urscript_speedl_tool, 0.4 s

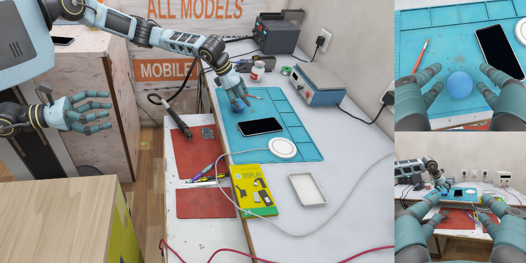R -224 387 490, 97 2 25, 25 0 -97, 66, tips 19 -41 131, 19 41 132, -19 41 132, -19 -41 131. L 183 501 723, 57 82 -3, -6 0 -100, 60, tips 19 39 131, 19 -37 131, -19 -37 131, -19 37 131. Camera 637, 3 68 73, 100 -4 0

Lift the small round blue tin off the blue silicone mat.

speedl(in_tool([0.000, 0.000, 0.000, 0.00, 0.00, 0.00]), a=5) # right
rq_move(104) # right
set_thumb([0.000, 0.000, 0.000]) # right
set_index([0.000, 0.000, 0.000]) # right
set_middle([0.000, 0.000, 0.000]) # right
set_ring([0.000, 0.000, 0.000]) # right
speedl(in_tool([-0.011, -0.001, 0.020, 0.00, 0.00, 0.00]), a=5) # left
rq_move(113) # left
set_thumb([0.000, 0.000, 0.000]) # left
set_index([0.000, 0.000, 0.000]) # left
set_middle([0.000, 0.000, 0.000]) # left
set_ring([0.000, 0.000, 0.000]) # left
